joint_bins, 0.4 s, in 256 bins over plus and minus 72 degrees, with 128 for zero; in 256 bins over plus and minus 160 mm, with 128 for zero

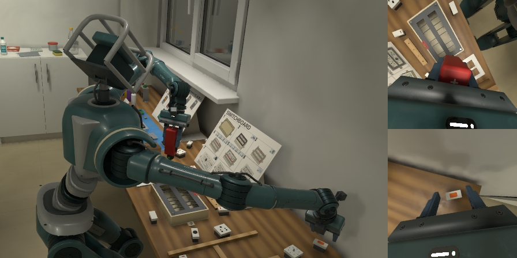R joints 86 46 -101 41 -60 53 -42, 667 -438 71, 47 24 -85, 46 -89 0, 62. L joints 122 32 -103 122 -53 72 127, 295 47 224, -18 -18 -97, -72 70 0, 42. Torso joints 271. Base. Camera -194 -1115 814, 41 83 -38, 91 -41 9

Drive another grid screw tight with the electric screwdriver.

128 128 128 128 128 128 128 145 133 129 132 145 130 121 142 58 128 128 128 128
